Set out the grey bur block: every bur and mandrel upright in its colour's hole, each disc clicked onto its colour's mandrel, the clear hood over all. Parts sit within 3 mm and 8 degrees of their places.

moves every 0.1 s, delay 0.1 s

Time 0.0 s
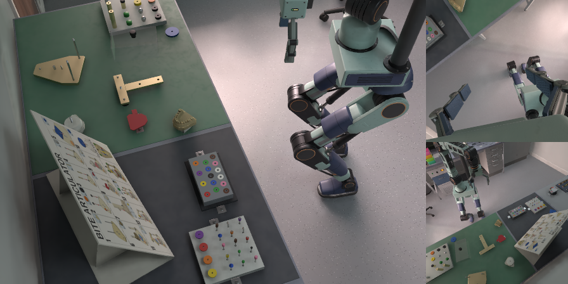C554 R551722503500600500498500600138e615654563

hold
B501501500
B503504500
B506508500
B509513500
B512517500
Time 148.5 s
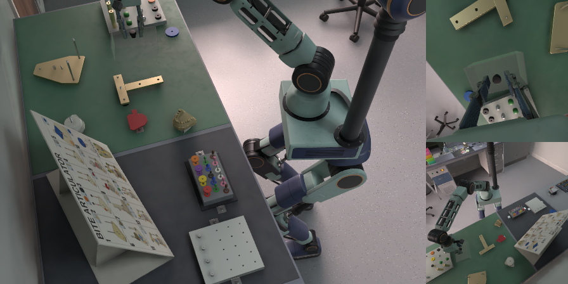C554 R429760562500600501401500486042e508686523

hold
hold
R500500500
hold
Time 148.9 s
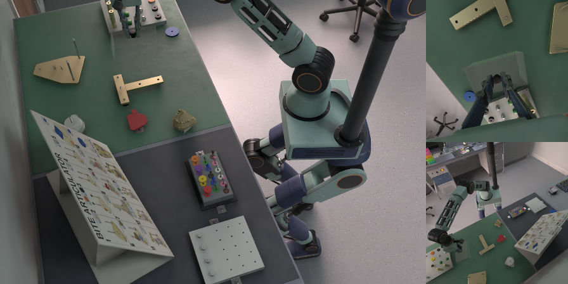C554 R429760562499600501401499486021e508685523

hold
R500499500
R500492500
R500483500
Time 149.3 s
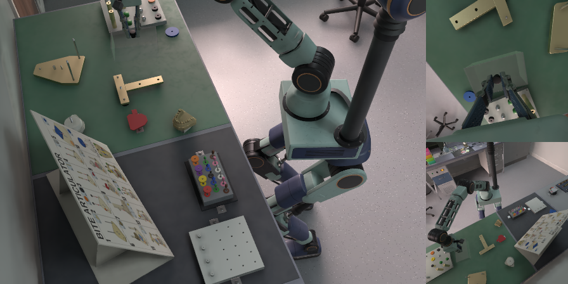C554 R429759562499600500401499486020e508685523

R500472500
R501464498
R506463487
R512467474
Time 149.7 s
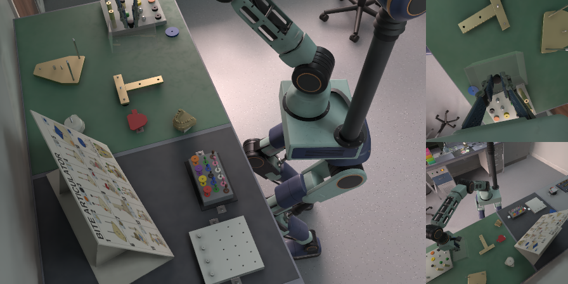C554 R430745560499600500401499486020e510683522

R518480461500504499500
R522493453500510499500e527468467
R524499449499513500500e530470466
R523499450499515500500e530475472
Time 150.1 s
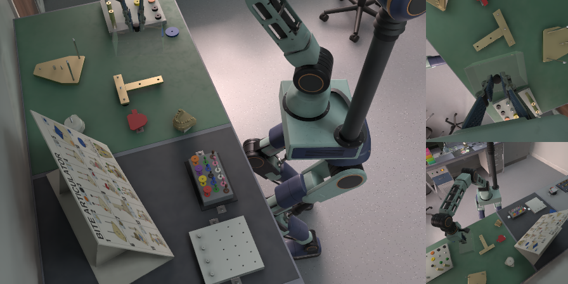C554 R440740541499600501400499498020e522669509

R522499452499517499500
R522499452499518499500
R521499454500518499500
R521499455499519499500
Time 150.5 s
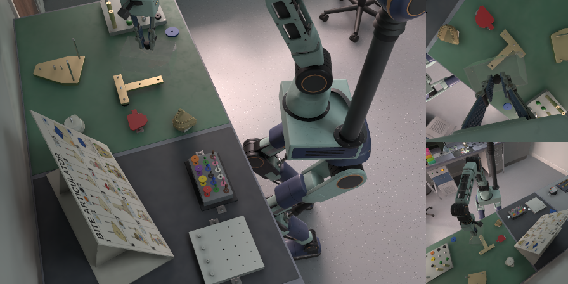C554 R450740520500600501403499525020e535661500

R519499457499519500500
R519499459499518500500
R518499460499518500500
R518500460499519499500
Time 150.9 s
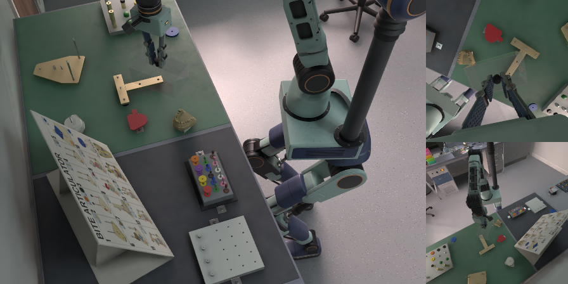C554 R459740502499600500414499551020e546657495

R518499460500519499500
R519499458500519500500
R519499458499518500500
R520500456499518499500
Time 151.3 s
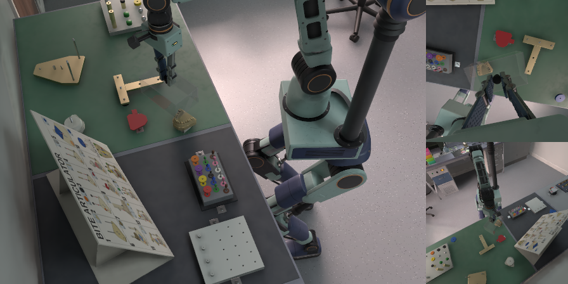C554 R468740484499600500432500573020e554655494

R521500454499519499500
R522499453499518500500
R523499451499517500500
R523499450499516500500
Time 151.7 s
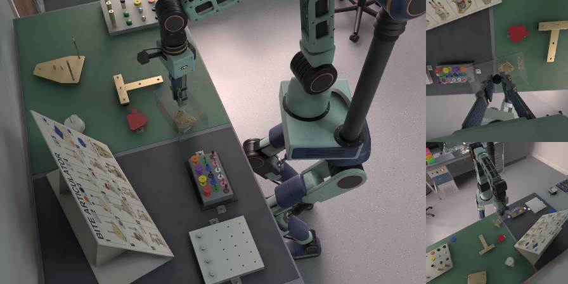C554 R478740464500600500454500589020e560654492

R522499450499512500500
R522500451499509499500
R522500451
R521500453
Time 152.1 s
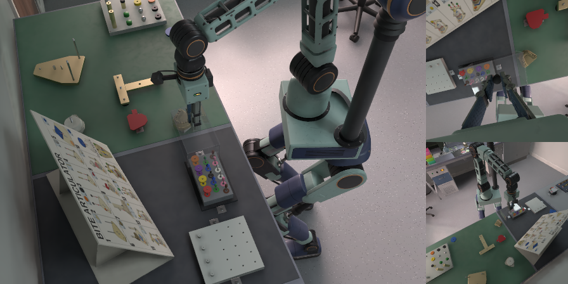C554 R489740442500600499467501594020e561654490

R518500460
R514501468
R510505479
R506507489500500500500
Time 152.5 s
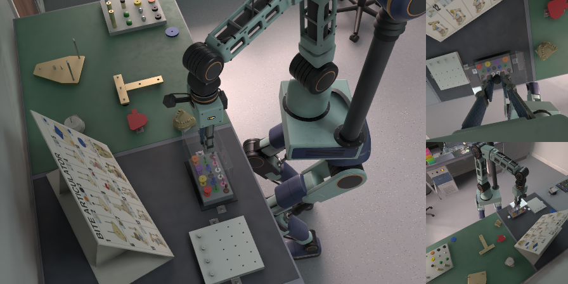C554 R496742428500600499467501594020e559654487

R502505496
hold
hold
hold
hold
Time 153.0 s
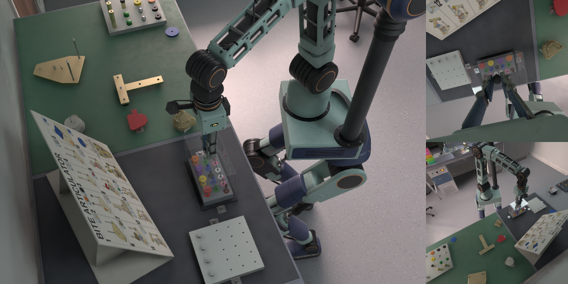C554 R497743427500600499467501594020e559654486

R500505500500501500500
R500512500
R500517500
R500519499
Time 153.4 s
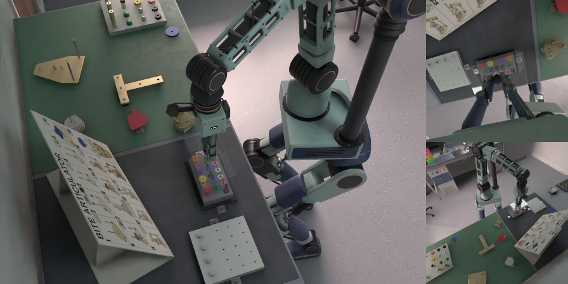C554 R497748427500600499468501595020e558655486

R500516500
R500510500
R500504500
hold
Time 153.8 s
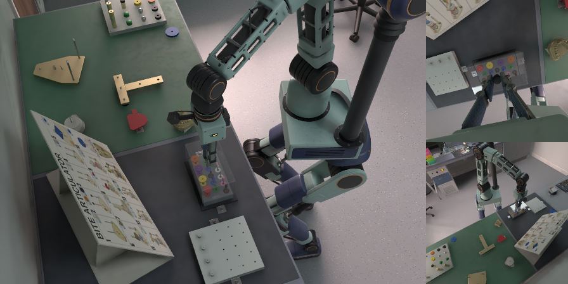C554 R497753427500600499468501595020e557655485

R500499500
hold
R500499500501500500500
R500500500
R500501500
R501503500
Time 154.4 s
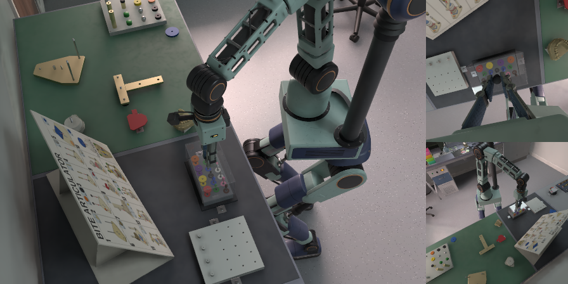C554 R497753427500600500468500595020e556655484

R500505500
R500505500
R500505500
R501505500
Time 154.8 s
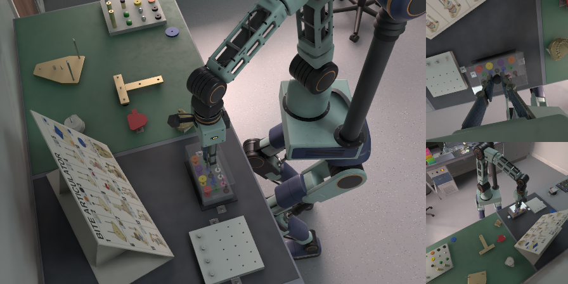C554 R497755427500600500468500595020e556655484

R500505500
R500505500
R500506500
R500505500
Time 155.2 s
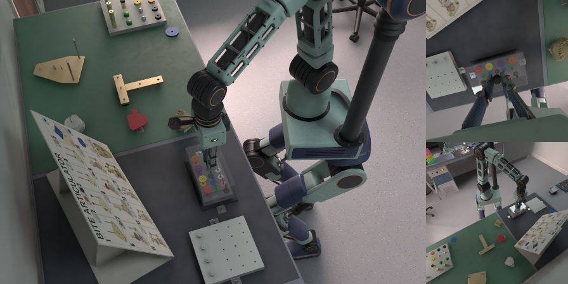C554 R497758427500600500468500595020e555656483

R500504500
hold
hold
R500501500501500500525
